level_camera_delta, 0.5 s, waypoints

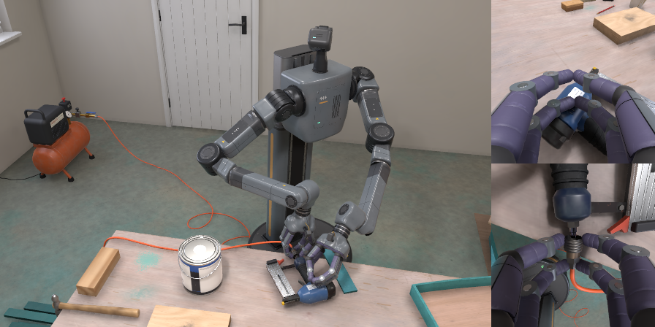R 178 1243 1288, -13 98 -13, -96 -16 -25, 22, tips 23 -19 175, 22 21 175, -22 11 175, -22 -14 175. L 226 1173 1078, -53 52 -67, -78 0 62, 0, tips 22 8 176, 22 -9 176, -22 -6 173, -22 10 175. Camera 2047, -1 54 84, 100 1 0

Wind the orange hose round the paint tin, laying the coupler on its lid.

R497497509500500500485t500525488i500463482m500465479r500538478 L503493502501500500540t500526501i500472501m500468505r500527503
